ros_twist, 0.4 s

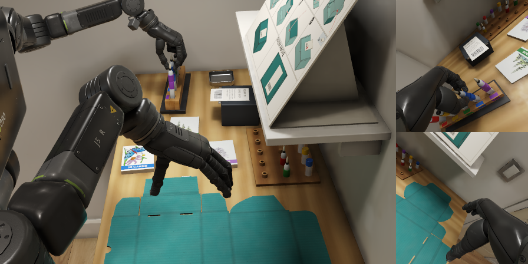R 407 -199 262, 0 0 -100, 100 0 0, 96, tips 15 -12 123, 21 106 124, 4 106 125, -13 107 122, -28 104 102. L 404 568 130, 0 1 -100, -99 15 0, 8, tips 16 -35 124, 23 -58 125, 6 -59 125, -10 -41 58, -21 -41 52. Base. Camera 384 -881 807, 5 84 -54, 99 -9 -5

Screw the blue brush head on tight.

right_twist: {linear: {x: 0.001, y: 0.001, z: 0.000}, angular: {x: 0.00, y: 0.00, z: 0.00}}
right_gripper: {position: 0.096}
right_thumb: {thumb_x: 0.000, thumb_y: 0.000, thumb_z: 0.000}
right_index: {index_x: 0.000, index_y: 0.000, index_z: 0.000}
right_middle: {middle_x: 0.000, middle_y: 0.000, middle_z: 0.000}
right_ring: {ring_x: 0.000, ring_y: 0.000, ring_z: 0.000}
right_little: {little_x: 0.000, little_y: 0.000, little_z: 0.000}
left_twist: {linear: {x: 0.001, y: 0.003, z: -0.002}, angular: {x: -0.02, y: 0.01, z: -1.70}}
left_gripper: {position: 0.000}
left_thumb: {thumb_x: 0.000, thumb_y: -0.004, thumb_z: 0.000}
left_index: {index_x: 0.001, index_y: 0.002, index_z: 0.000}
left_middle: {middle_x: 0.000, middle_y: 0.000, middle_z: 0.000}
left_ring: {ring_x: -0.002, ring_y: -0.002, ring_z: -0.005}
left_little: {little_x: -0.001, little_y: -0.003, little_z: -0.002}
cmd_vel: {linear: {x: 0.000, y: 0.000}, angular: {z: 0.000}}
